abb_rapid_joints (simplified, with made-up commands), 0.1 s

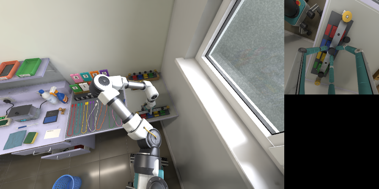R joints 130 26 95 130 -102 -56 -71, 58 -522 66, 0 0 -100, 18 -98 0, 34, tips 0 -23 199, 20 12 199, -21 12 200. Torso joints 264. Base. Head -84 56. Camera 82 -80 996, 6 -55 -83, -99 -11 0
MoveAbsJ [130.0,26.1,94.9,129.6,-102.2,-56.2,-71.2], v10, fine, tool0;
g_MoveTo 34.1;
Set_thumb [0.0,-23.3,199.3];
Set_index [19.9,11.8,199.3];
Set_middle [-20.8,11.6,199.9];
Set_torso [264.3];
Set_base [0.0,0.0,0.0];
Set_head [-83.8,56.0];

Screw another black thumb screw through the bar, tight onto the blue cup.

MoveAbsJ [135.6,26.3,95.6,129.6,-105.5,-50.8,-109.6], v300, fine, tool0;
g_MoveTo 34.5;
Set_thumb [0.0,-23.4,199.3];
Set_index [20.0,12.0,199.3];
Set_middle [-20.6,11.6,199.9];
Set_head [-83.7,56.0];
